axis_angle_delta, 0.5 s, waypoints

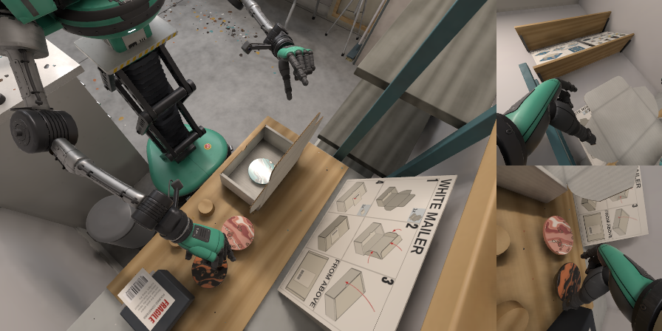R 672 -303 81, 29 -34 -90, 77 64 0, 70, tips 15 -12 123, 15 102 125, 6 44 74, -10 41 66, -21 39 59. L 565 141 263, 75 -50 -44, -37 24 -90, 72, tips 15 12 123, 15 -105 124, 6 -44 74, -10 -40 66, -21 -39 60. Base. Camera 752 -286 715, -26 34 -90, 75 66 4

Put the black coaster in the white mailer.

right position: 0.3 -0.6 -1.4; rotation: 0.51 -0.01 0.86 0.3; thumb: 0.0 0.0 0.0; index: 0.0 0.3 -0.1; middle: 0.0 0.0 0.0; ring: 0.0 0.0 0.0; little: 0.0 0.0 0.0
left position: 0.0 0.1 0.0; rotation: -0.54 -0.84 -0.05 0.1; gripper: 7.2; thumb: 0.0 0.0 0.0; index: 0.0 0.0 0.1; middle: 0.0 0.0 0.0; ring: 0.0 0.0 0.1; little: 0.0 0.0 0.0
base: 0.0 0.0 0.0
